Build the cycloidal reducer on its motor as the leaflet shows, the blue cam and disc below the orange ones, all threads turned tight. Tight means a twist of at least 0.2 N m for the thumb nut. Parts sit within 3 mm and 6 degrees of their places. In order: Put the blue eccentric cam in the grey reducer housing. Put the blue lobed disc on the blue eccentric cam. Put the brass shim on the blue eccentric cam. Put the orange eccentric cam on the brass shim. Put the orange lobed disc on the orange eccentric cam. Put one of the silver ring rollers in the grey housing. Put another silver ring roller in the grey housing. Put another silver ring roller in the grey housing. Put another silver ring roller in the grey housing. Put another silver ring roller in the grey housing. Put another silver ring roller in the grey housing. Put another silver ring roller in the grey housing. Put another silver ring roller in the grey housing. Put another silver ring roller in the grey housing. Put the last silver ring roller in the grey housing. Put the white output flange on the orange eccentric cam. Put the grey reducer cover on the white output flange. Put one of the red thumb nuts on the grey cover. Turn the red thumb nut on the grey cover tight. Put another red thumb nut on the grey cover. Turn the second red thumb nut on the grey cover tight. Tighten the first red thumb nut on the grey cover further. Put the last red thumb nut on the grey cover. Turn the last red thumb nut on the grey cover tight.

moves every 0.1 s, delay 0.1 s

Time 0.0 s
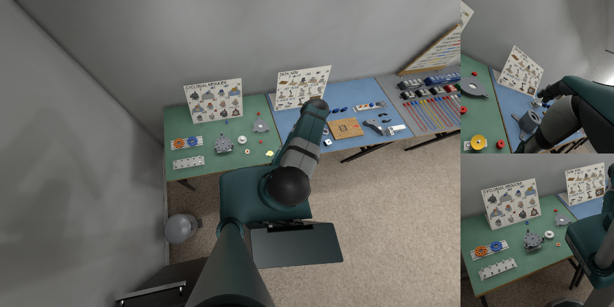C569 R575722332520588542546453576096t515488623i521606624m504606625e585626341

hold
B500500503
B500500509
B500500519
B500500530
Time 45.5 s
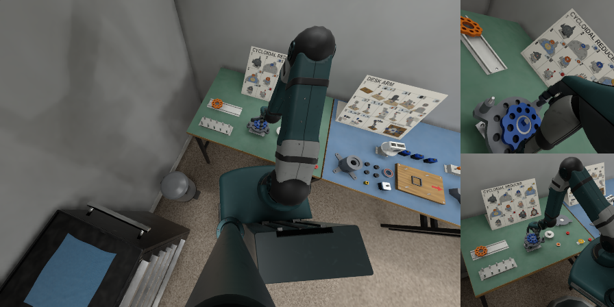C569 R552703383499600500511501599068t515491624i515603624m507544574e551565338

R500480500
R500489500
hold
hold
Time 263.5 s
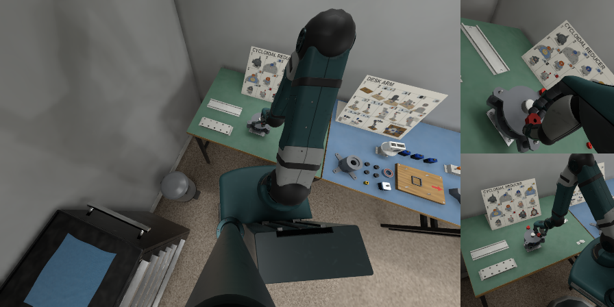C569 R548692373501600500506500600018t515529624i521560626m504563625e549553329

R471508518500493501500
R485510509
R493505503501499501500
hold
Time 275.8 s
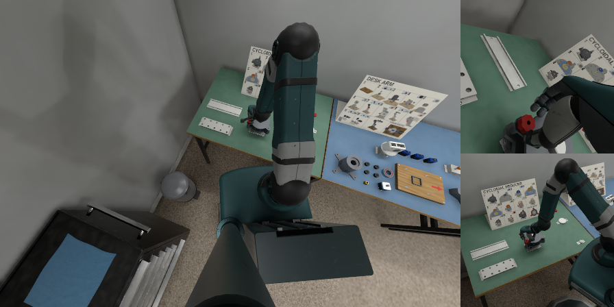C569 R533701383500600499493501600034t509519624i521568625m504569625e540562336

R488500482501497500500t507508499
R501500471
R513500482500503500500t500501500
R520500497499506500500t498499500
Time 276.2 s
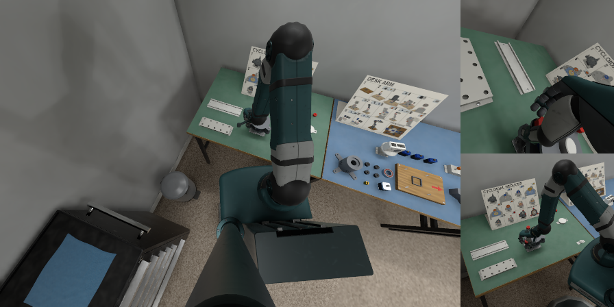C569 R529701377500600500489500599030t517526624i521569625m504571626e537561335

R526501499499507500500m499491498
R525501502500506500500t499499500m500490497
R516501517m500492497
R502501528499501500500i499491499m500499499
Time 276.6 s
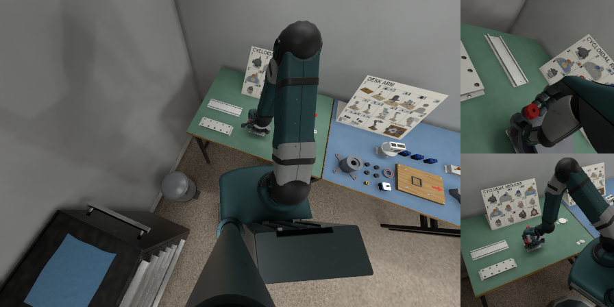C569 R536701377500600501496499600033t515525624i522577626m504569625e542561335

R488500517499497500500m500501501
R479500502500495500500i500499500m500502501
R476499500501494500500i500501500
R478500498501495500500t507506500
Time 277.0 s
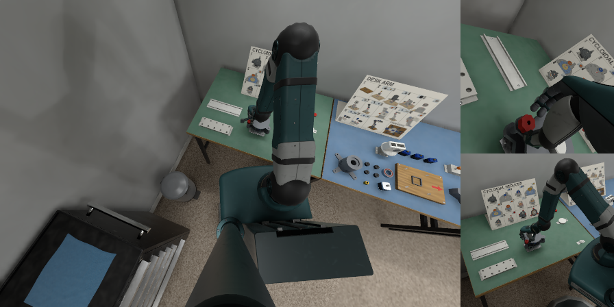C569 R533701383500600499493501600034t509519624i521568625m504569625e540562337

R488500482500497500500t507508499
R501500471
R513499482500503500500t500501500
R521500497500506500500t498499501
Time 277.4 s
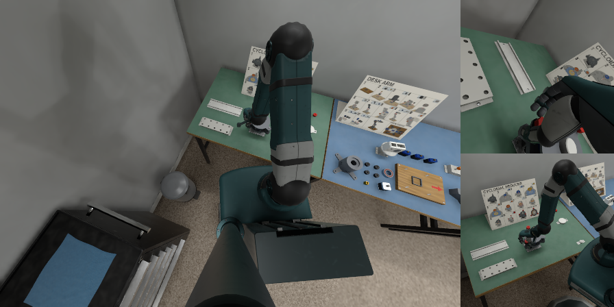C569 R529701377500600500489500599030t517526624i521569625m504571625e537561335

R526502499499507500500m499492498
R525501502500506500500t499499500m499490498
R517501517i498495500m500491498
R505501527500501500500i498490499m500498500
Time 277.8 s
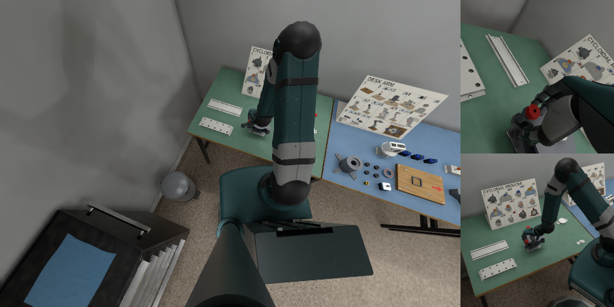C569 R536701377500600500496500600034t515524625i523577626m504570625e542561336

R489500517499497500500i499496500m500501501
R479500503500495500500i500499500m500503501
R475499500500494500500i500501500
R478499497500495500500t507506500
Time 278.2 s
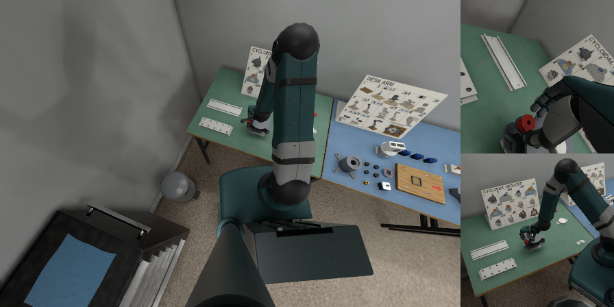C569 R533702383500600500493500600034t510519624i521568626m504568625e540563337

R488500482t507509500
R501500472
R513500482501503500500t500501500
R520500497500505500500t498499500m500498499
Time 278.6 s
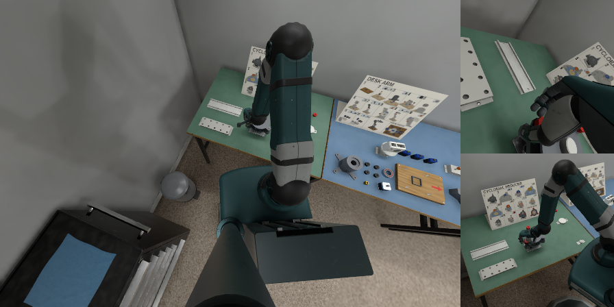C569 R529701377500600500489500599030t517526625i521569625m504571626e537562335

R526501499499507500500t498498500m499492498
R526500502499507500500m499489497
R519501518m500490498
R511501529i497491499
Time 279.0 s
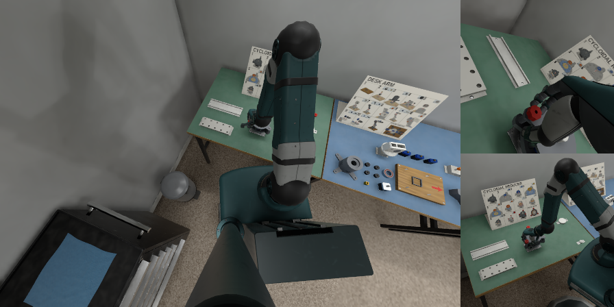C569 R536701377500600500496500600034t515525625i523576626m504571626e542561336

R503500523i499496499m500501500
R499499509i500499500m500503501
R500499501501500500500
Ri500501500
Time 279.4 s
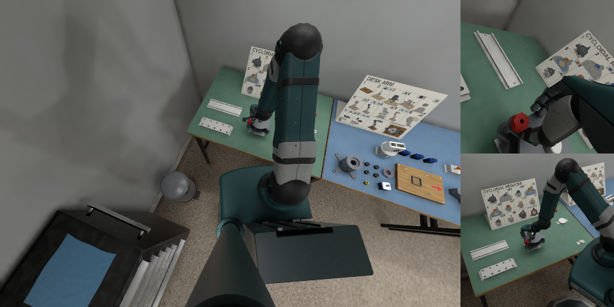C569 R538702385500600499497501600031t514522625i521568625m504568625e543563337

Rt502503499
R496500499500499500500
R487500495500497500500
R479500494500495500500t503503500
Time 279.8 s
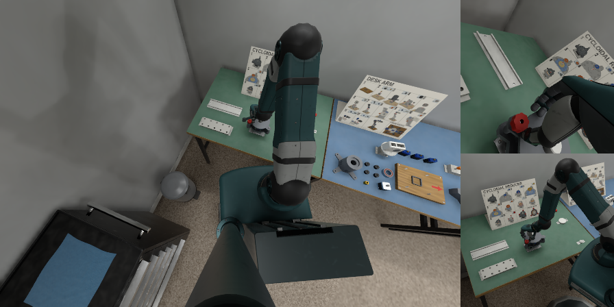C569 R537702385500600500497500600031t513523624i521569625m504569625e542563337

R475500498500494500500
R476500496500495500500t513504501
R485500480t518507501
R499499472t521511500
